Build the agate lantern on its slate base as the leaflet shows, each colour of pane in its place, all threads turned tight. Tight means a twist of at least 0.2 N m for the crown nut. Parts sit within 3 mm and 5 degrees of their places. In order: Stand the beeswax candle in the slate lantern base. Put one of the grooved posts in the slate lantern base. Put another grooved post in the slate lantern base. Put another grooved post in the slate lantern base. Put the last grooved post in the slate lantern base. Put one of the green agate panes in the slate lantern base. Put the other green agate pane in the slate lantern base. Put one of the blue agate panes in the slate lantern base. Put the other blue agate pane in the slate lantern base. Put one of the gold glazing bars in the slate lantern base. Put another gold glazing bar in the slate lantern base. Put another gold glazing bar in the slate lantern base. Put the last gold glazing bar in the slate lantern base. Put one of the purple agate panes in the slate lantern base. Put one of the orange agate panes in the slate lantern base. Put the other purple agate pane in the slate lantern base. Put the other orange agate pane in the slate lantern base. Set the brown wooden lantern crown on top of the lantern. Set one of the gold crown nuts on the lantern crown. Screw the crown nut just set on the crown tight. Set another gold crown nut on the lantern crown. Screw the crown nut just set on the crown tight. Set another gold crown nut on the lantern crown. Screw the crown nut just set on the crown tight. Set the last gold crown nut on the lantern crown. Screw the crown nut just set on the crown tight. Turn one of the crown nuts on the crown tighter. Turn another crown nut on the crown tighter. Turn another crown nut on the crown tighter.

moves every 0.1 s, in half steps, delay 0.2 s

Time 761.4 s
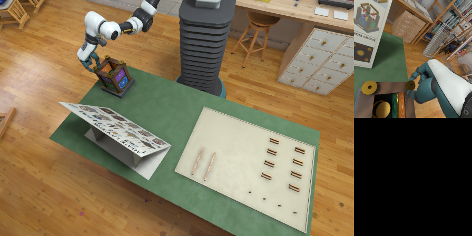C562 R387663410500600499416499445010t512528625i518561626m507545570r490541562l479540556e445650486

Rt501495499i499504499
Rt498496499i502503499
Rt492499500i507501500
Rt487504500i512497500
Rt486507500i513493500
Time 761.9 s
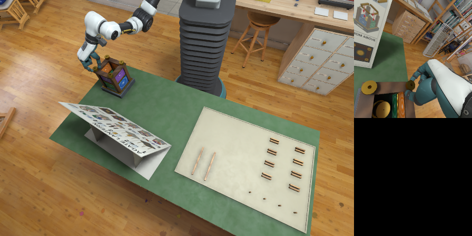C562 R387663410500600499416499445017t515523624i516565626m507545570r490541562l479540556e445650486

Rt491508500i508492500
Rt500510500i500490499
Rt507512499i494488497
Rt510512499i492487496
Rt511507500i494490497
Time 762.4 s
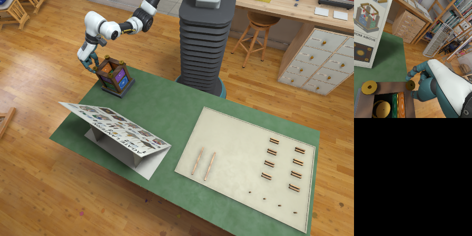C562 R387663410500600499416499445005t500531624i530557626m507545570r490541562l479540556e445650486

Ri495491497
Rt512507499i495491496
Rt512508498i494490496
Rt512508497i493490495
Rt512509497
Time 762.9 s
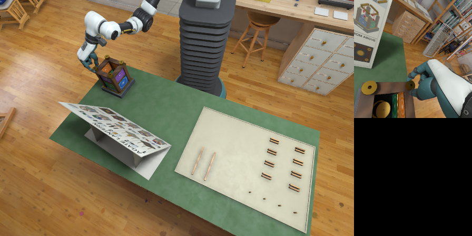C562 R387663410500600499416499445004t504532625i527557626m507545570r490541562l479540556e445650486

Rt512511496i495489495
Ri496488496
Rt509513497
Rt503498500i497501500
Rt501495500i499504500
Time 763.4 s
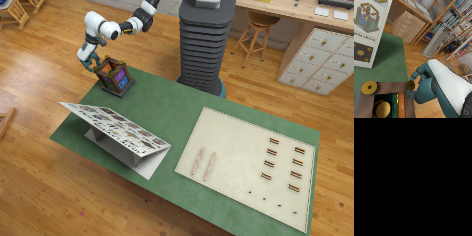C562 R387663410500600499416499445010t512527624i518561626m507545570r490541562l479540556e445650486

Rt499495500i501504500
Rt494498500i505502500
Rt489502500i511498500
Rt485506500i513494500
Rt489508500i511493500
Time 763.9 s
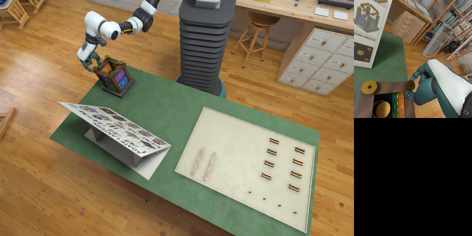C562 R387663410500600499416499445017t514523625i517565626m507545570r490541562l479540556e445650486

Rt496509500i503492499
Rt505511499i496489497
Rt510513499i493487496
Rt511507500i494490497
Rt510507499
